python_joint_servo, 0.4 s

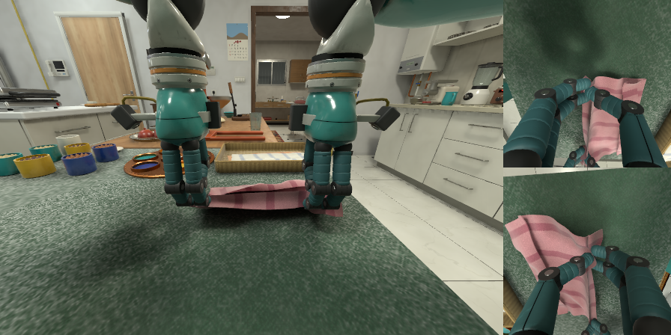R joints 103 56 -78 120 85 -84 -93, 414 -96 42, 1 -1 -100, -100 0 -1, 0, tips 0 1 142, 12 13 144, -12 11 145. L joints 131 52 -110 120 -82 58 88, 408 79 45, 0 -1 -100, 100 0 0, 0, tips 0 5 141, 12 -3 143, -12 -2 144. Torso joints 397. Base. Head 0 22. Camera 190 0 181, 93 0 -38, 0 -100 0
right.servo_j([1.792, 0.980, -1.353, 2.103, 1.486, -1.459, -1.618])
right.gripper.move(0.000)
right.move_thumb(0.000, 0.001, 0.142)
right.move_index(0.012, 0.013, 0.144)
right.move_middle(-0.012, 0.011, 0.145)
left.servo_j([2.283, 0.913, -1.926, 2.092, -1.436, 1.013, 1.537])
left.gripper.move(0.000)
left.move_thumb(0.000, 0.005, 0.141)
left.move_index(0.012, -0.003, 0.143)
left.move_middle(-0.012, -0.002, 0.144)
torso.move(0.397)
base.move(0.000, 0.000, 0.000)
head.move(-0.002, 0.385)

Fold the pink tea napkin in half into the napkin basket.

right.servo_j([1.845, 0.996, -1.307, 2.076, 1.567, -1.506, -1.653])
right.move_thumb(0.000, 0.026, 0.123)
right.move_index(0.012, -0.003, 0.136)
right.move_middle(-0.012, -0.013, 0.133)
left.servo_j([2.322, 0.944, -1.884, 2.061, -1.351, 1.073, 1.466])
left.move_thumb(0.000, -0.016, 0.127)
left.move_index(0.012, 0.013, 0.134)
left.move_middle(-0.012, 0.018, 0.133)
head.move(0.000, 0.383)
